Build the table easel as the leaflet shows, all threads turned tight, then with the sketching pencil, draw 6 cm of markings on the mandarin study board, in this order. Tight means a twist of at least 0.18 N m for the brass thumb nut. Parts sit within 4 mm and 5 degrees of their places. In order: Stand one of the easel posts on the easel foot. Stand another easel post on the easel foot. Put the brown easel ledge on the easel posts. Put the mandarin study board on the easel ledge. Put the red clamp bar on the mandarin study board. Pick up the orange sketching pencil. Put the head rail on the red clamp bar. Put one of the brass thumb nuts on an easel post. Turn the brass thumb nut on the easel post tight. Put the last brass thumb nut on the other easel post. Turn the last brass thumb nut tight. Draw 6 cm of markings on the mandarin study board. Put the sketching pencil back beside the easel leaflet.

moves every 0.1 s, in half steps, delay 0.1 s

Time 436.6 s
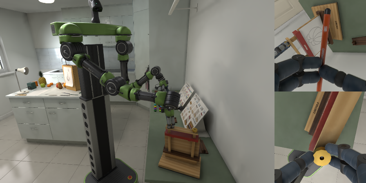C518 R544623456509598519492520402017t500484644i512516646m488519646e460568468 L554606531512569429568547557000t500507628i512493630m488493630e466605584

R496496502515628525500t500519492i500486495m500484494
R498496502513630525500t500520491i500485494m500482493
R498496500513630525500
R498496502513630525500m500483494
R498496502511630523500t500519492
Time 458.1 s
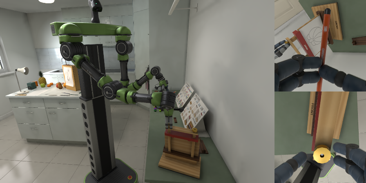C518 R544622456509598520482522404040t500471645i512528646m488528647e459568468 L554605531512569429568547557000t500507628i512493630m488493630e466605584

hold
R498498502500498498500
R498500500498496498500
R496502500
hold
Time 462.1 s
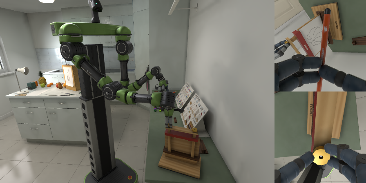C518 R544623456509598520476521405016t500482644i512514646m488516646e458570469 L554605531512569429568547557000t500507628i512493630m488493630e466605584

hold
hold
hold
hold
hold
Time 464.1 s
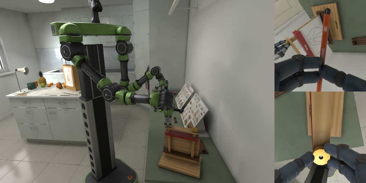C518 R544623457509598520468522408015t500483644i512514646m488516646e457572470 L554605531512569429568547557000t500507628i512493630m488493630e466605584

hold
hold
hold
hold
hold
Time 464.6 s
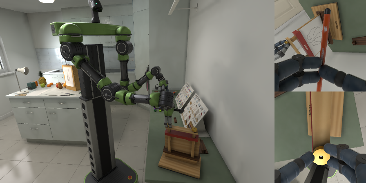C518 R544623457509598520468522408015t500483644i512514646m488516646e457572470 L554605531512569429568547557000t500507628i512493630m488493630e466605584

hold
hold
hold
hold
hold
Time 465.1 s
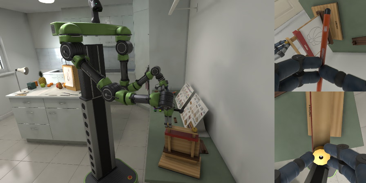C518 R544623457509598520468522408015t500483644i512514646m488516646e457572470 L554605531512569429568547557000t500507628i512493630m488493630e466605584

hold
hold
hold
Rt500526487m500475488
hold
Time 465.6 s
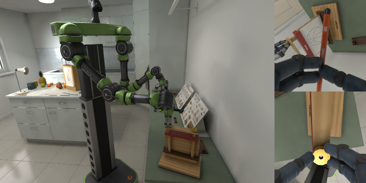C518 R544623457509598520468522408015t500483644i512514646m488516646e457572470 L554605531512569429568547557000t500507628i512493630m488493630e466605584

hold
hold
hold
hold
hold
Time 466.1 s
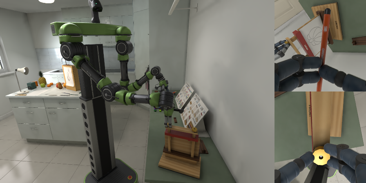C518 R544623457509598520468522408015t500483644i512514646m488516646e457572470 L554605531512569429568547557000t500507628i512493630m488493630e466605584

hold
hold
hold
hold
hold
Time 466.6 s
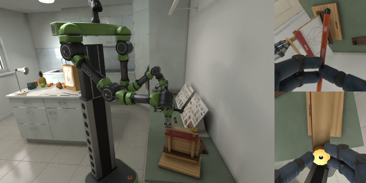C518 R544623457509598520468522408015t500483644i512514646m488516646e457572470 L554605531512569429568547557000t500507628i512493630m488493630e466605584

hold
hold
hold
hold
hold
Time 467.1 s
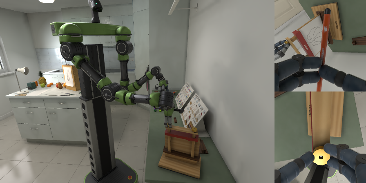C518 R544623457509598520468522408015t500483644i512514646m488516646e457572470 L554605531512569429568547557000t500507628i512493630m488493630e466605584

hold
hold
hold
hold
hold
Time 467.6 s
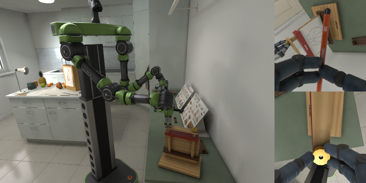C518 R544623457509598520468522408015t500483644i512514646m488516646e457572470 L554605531512569429568547557000t500507628i512493630m488493630e466605584

hold
hold
hold
hold
Rt500525488m500474487
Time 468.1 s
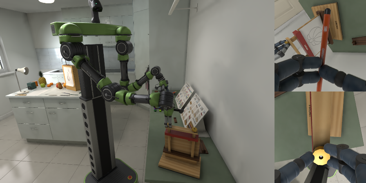C518 R544623457509598520468522408015t500483644i512514646m488516646e457572470 L554605531512569429568547557000t500507628i512493630m488493630e466605584

hold
hold
R496496500502508500500
R496496500502514502500
R496496500502514502500
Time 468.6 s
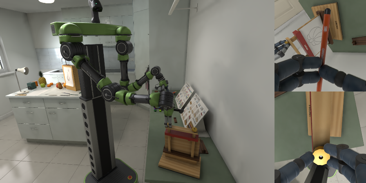C518 R544623457509598520466522408015t500482644i512514646m488516646e456573470 L554605531512569429568547557000t500507628i512493630m488493630e466605584

hold
hold
hold
hold
hold
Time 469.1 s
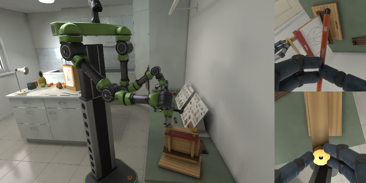C518 R544623456509598520462522410015t500482644i512513645m488516646e456573470 L554605531512569429568547557000t500507628i512493630m488493630e466605584

hold
hold
hold
hold
R496496500502510502500
